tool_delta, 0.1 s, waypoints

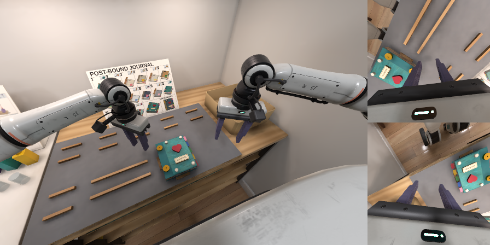R 170 387 286, 0 100 0, -98 0 18, 70. L -185 444 288, 0 100 0, -93 0 38, 48. Base. Camera 527, 0 73 69, 100 0 0

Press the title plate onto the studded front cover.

done
